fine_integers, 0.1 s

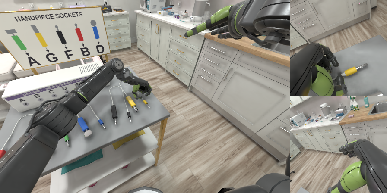R 444 -276 1216, 80 32 -50, 42 -90 8, 96, tips 15 -12 123, 21 106 124, 4 106 125, -13 107 122, -28 104 102. L 538 -115 870, -29 -9 -95, -30 95 1, 11, tips 17 -29 106, 18 -65 107, 6 -43 74, -10 -40 66, -21 -39 60. Base. Camera 103 -22 1306, 70 -16 -69, -23 -97 0
44389,-27558,121565,-25265,-6188,-14911,9600,1493,-1205,12306,2112,10565,12424,394,10633,12532,-1255,10669,12162,-2816,10436,10223,53827,-11507,86998,4297,-28022,594,1086,1723,-2854,10624,1768,-6534,10733,626,-4345,7432,-980,-4026,6603,-2137,-3920,5952,0,0,0

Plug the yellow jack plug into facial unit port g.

44356,-27491,121587,-25271,-6199,-14923,9600,1492,-1200,12307,2112,10562,12425,393,10631,12533,-1256,10666,12164,-2816,10434,10224,52425,-11569,86638,4179,-28011,576,1108,1758,-2821,10623,1758,-6545,10737,623,-4349,7476,-988,-4055,6633,-2097,-3848,5962,-17,-5,-1
